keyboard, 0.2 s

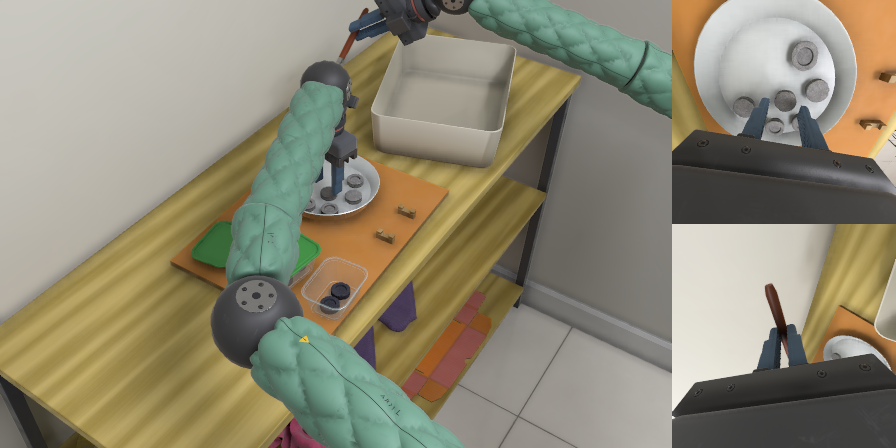R 43 711 1324, -81 52 26, 54 84 2, 11. L -17 920 1126, 0 100 0, 71 0 -71, 41. Camera 972, 0 67 74, 100 0 0

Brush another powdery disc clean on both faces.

R> x10 L> d1 f14 s1 e1
